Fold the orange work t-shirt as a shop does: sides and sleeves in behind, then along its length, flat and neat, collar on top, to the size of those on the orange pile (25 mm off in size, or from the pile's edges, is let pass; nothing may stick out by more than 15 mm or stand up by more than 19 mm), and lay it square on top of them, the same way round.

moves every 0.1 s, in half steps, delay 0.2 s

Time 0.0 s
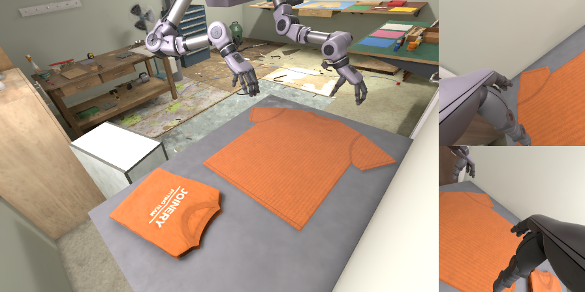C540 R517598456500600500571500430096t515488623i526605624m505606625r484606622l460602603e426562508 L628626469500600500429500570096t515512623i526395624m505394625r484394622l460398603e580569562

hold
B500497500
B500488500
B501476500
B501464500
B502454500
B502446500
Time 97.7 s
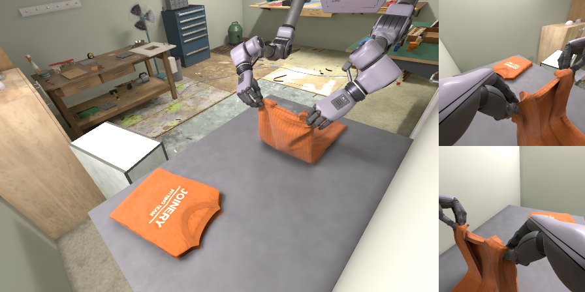C540 R535610447555577468449501414001t515537626i521553626m505553627r489548622l472548609e575590547 L573609411474587543585500552001t515462625i521446627m505446627r489452622l472452610e652560472

B437514500
B440513500
B447511500
B454510500
B465508500
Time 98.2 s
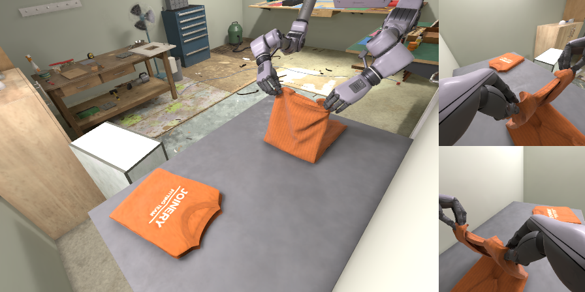C540 R557611469555577468449501414001t515537626i521553626m505553627r489548622l472548609e594590566 L594610433474587543585499552001t515462625i521446627m505446627r489452622l472452610e671560491

B477505499
hold
hold
hold
hold
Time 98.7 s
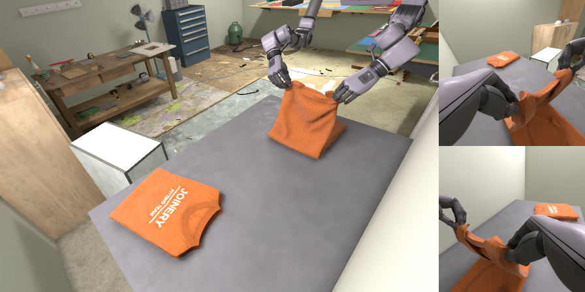C540 R568611482555577467448501414001t515537626i521553626m505553627r489548622l472548609e606590578 L606610445474587543585500552001t515462625i521446627m505446627r489452622l472452610e683560503

hold
hold
hold
hold
hold
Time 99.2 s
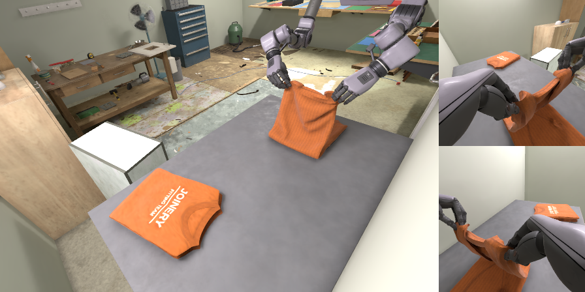C540 R567610481555577467448501414001t515537626i521553626m505553627r489548622l472548609e605590578 L605609444474587543586500552001t515462625i521446627m505446627r489452622l472452610e682560502

hold
hold
hold
hold
hold
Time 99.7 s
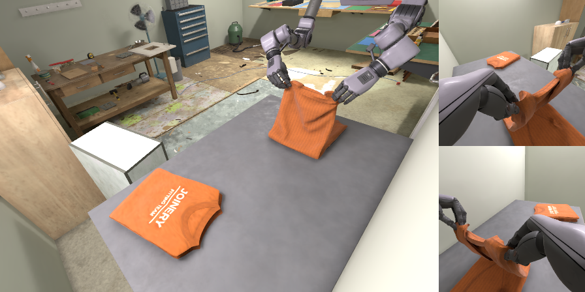C540 R567610481555577467448501414001t515537626i521553626m505553627r489548622l472548609e605590578 L605609444474587543586500552001t515462625i521446627m505446627r489452622l472452610e682560502

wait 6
R505508503 L504508505
R509518508 L509518508
R512524513501498502500 L512526511498500501500
R514524512 L514526510
R514526512501500504500 L514526512497500499500
R515528514501500504500 L515528514
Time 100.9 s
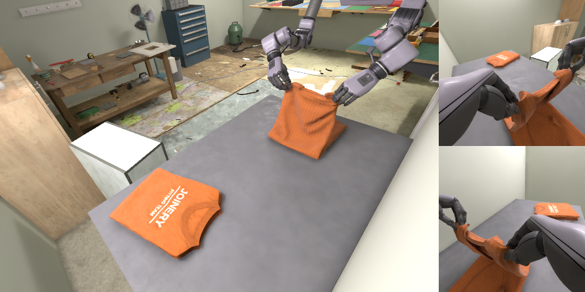C540 R569614483555577468449501414001t515537626i521553626m505553627r489548622l472548609e608592580 L607613446474587542586500552001t515462625i521446627m505446627r489452622l472452610e684566505

R517530515501500504500 L516530516499500498500
R517532515503500503500 L516532516497500499500
R519532515504500505500 L517532515497500499500
R520534517504500505500 L518536517497500499500
R522534518502500506500 L519536519497500497500
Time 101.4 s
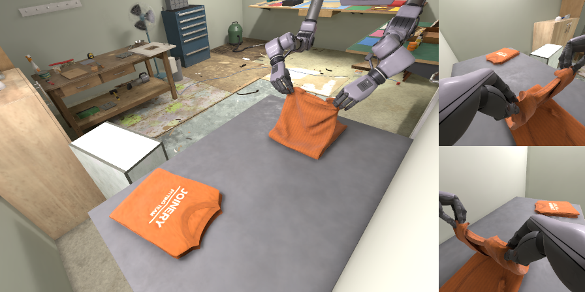C540 R573621486552579469449500414001t515537626i521553626m505553627r489548622l472548609e612596584 L611620449475588541585500552001t515462625i521446627m505446627r489452622l472452610e686573509

R521536519504500505500 L519536519497500497500
R521536519504500507500 L521536519497500497500
R522534516504500507500 L521536519496500499500
R525536519504500505500 L521538519496500499500
R523538520504500505500 L521538519497500497500
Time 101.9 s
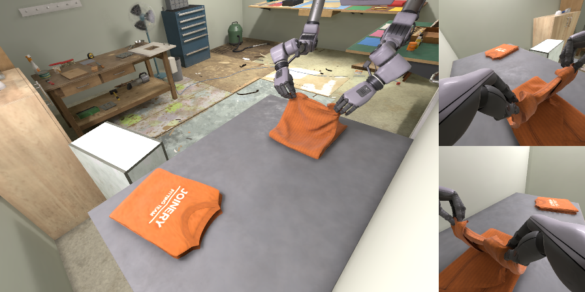C540 R579631492547584472449500414001t515537626i521553626m505553627r489548622l472548609e621601589 L616631454477590538585500552001t515462625i521446627m505446627r489452622l472452610e690583517

R521538521504500507500 L521538521497500497500
R522536518504500507500 L521538521495500497500
R523536520504500507500 L521538521495498497500
R523538520505500509500 L521538521495498497500
R522536518505500509500 L521538519497500497500
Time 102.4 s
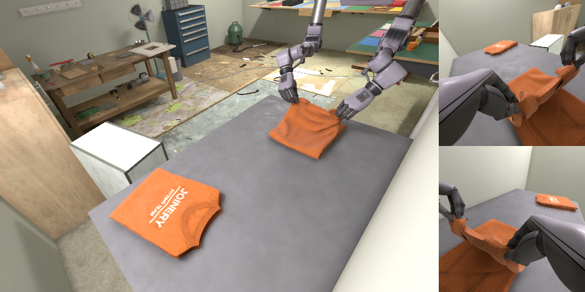C540 R584640496543587475449500414001t515537626i521553626m505553627r489548622l472548609e627603592 L621640459479591535585500552001t515462625i521446627m505446627r489452622l472452610e693589523

R522536518504500507500 L521536519497500497500
R522536518504500507500 L520534517495500497500
R521534519504500507500 L519534519495500497500
R520532517504500507500 L519534519495500497500
R520530517504500507500 L518532517495500497500
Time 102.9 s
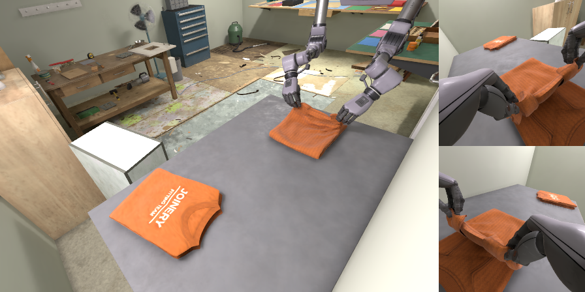C540 R590650502536591478449500414001t515537626i521553626m505553627r489548622l472548609e636605596 L627650464481593531585500553001t515462625i521446627m505446627r489452622l472452610e697594530

R520530517504500507500 L518532517497500497500
R519530515504500507500 L517528515497500497500
R519528513504500505500 L515528514
R517524514504500505500 L515526514497500499500
R512522513504500505500 L514524512497500497500
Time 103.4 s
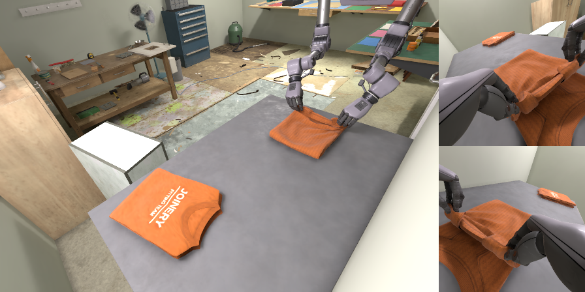C540 R595658506530594482449500414001t515537626i521553626m505553627r489548622l472548609e643606598 L632658469483595527585500553001t515462625i521446627m505446627r489452622l472452610e700598536

R512518511504500505500 L512520511
R506510506 L507514508497500499500
hold
hold
R500500500
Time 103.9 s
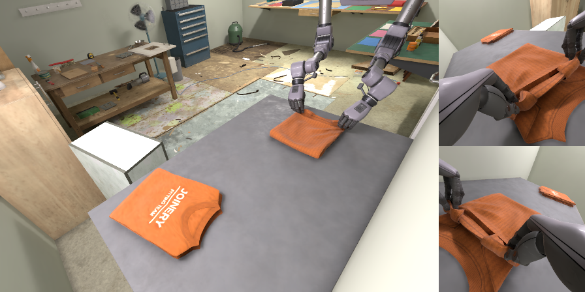C540 R598664509527595484449500414001t515537626i521553626m505553627r489548622l472548609e647606600 L635664472485596525585500553001t515462625i521446627m505446627r489452622l472452610e702600540

hold
hold
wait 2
R500500500501496497500 L500502500501502497500
R500502500503492497500t505538480i498480490m500492494r500505501l499506501 L499502498501504496500t505463481i498520491m500510494r500495501l499494501
R498502501506490498500t501509495i500504500m500509499r498518502l496518501 L500502500503504495500t501493496i501494500m500492499r498482502l496482501
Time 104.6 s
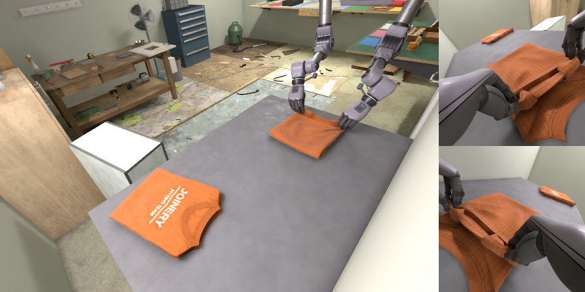C540 R598664509527595485449500414001t515537626i521553626m505553627r489548622l472548609e647606600 L635664472485596525585500553001t515462625i521446627m505446627r489452622l472452610e702600539

R501502504506492498500t500484499i502518500m500521499r498525500l494527501 L503502503503502495500t500518500i502481500m500482499r498474500l495474500
R502500506505494496500t500477499i502521498m500519499r498520499l496518500 L506502505503502495500t500523500i502479499m500484498
R502500506505492496500t500474500i502521497m500516499l498507499 L505502503502504493500t500524500i502482498m500484498l498490499
R501500504505492496500t500489500i501509499m500506500r500505499l499505498 L504500501502504493500t500510500i501492499m500492500r500495499l499495499
R501502504506494498500t500498500i500502500l499504499 L504500501503504495500t500502500i500498500
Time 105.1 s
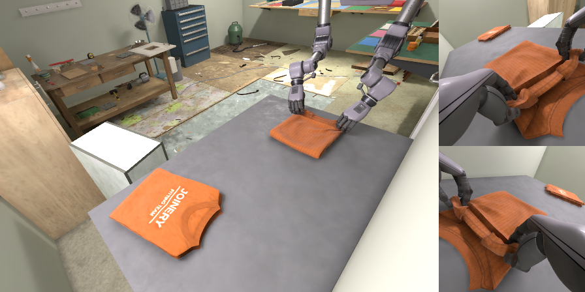C540 R599664511530595491455506411035t515522624i523572626m505573625r487573622l467573611e644606599 L636665472490596527586495551035t515478625i523428626m505429625r487427622l466426610e700599538

R502502506506494498500i500498501 L505500503501502496500t500499500
R502500506505494496500t500502500m500499500 L507500502500502494500i500501500
R500498506505494496500 L506500505502502493500t500499500
R500500506506494498500 L505500503502504493500
R502500506506496498500 L505500503503504495500
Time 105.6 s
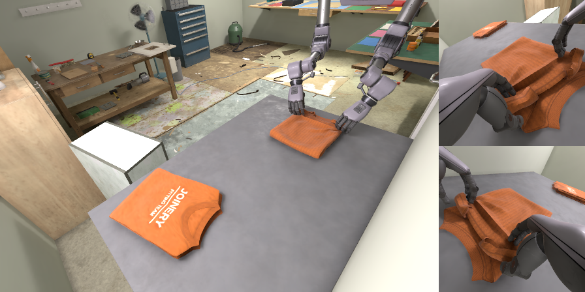C540 R599664512533594498461511409045t515517624i523577626m505576625r487576622l466577609e642606598 L638665473496596529587489548045t515483624i523424626m505423626r487423621l466423609e700598537

R502500506506496498500 L505500503503502495500
R502500506506494498500 L507502502502502493500
R502500506504494499500 L505500503
L503500501501502497500
R501500502
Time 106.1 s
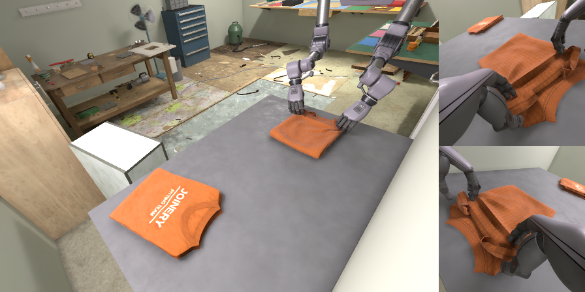C540 R599664514534594504466516407044t515517624i523577626m505576625r487576622l466577609e640605597 L639665474502595531587483546044t515483625i523424625m505423626r487423621l466423609e699598536

R500500500502500499500
hold
hold
hold
hold
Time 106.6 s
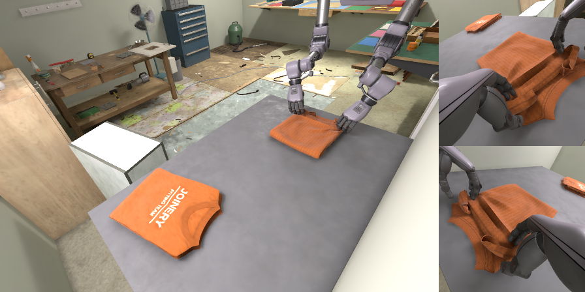C540 R599664514535594505467518407044t515517624i523577626m505576625r487576622l466577609e640605596 L639665474503595531588483545044t515482625i523424625m505423626r487423621l466423609e699597536

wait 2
B499500500
B498500500
B498501500
B498501500
B497501500
B496500500
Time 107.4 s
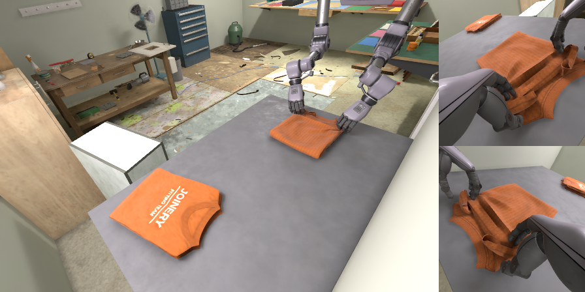C540 R600664515535594505467518407044t515517624i523577626m505576625r487576622l466577609e640605597 L640665474503595531588483545044t515482625i523424625m505423626r487423621l466423609e699597536

B496501500
B496501500
B496501500
B496501500
B495501500
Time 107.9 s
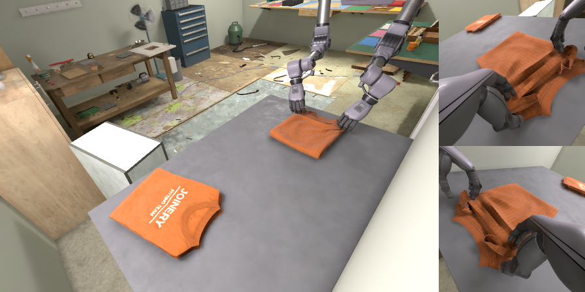C540 R601664516535594505467518407044t515517624i523577626m505576625r487576622l466577609e642605598 L641665476503595531588483545044t515482625i523424625m505423626r487423621l466423609e700597538

R500500500 B495501500
B495501500
B495501500
B494501500
B494501500
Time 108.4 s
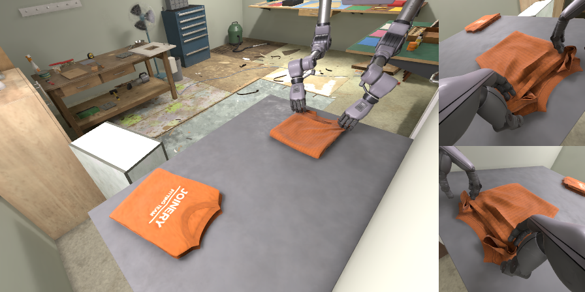C540 R603664518535594505467518407044t515517624i523577626m505576625r487576622l466577609e644605600 L643665478503595531588483545044t515482625i523424625m505423626r487423621l466423609e703597540

B494501500
B495502500
B495502500
B495501500
B495501500
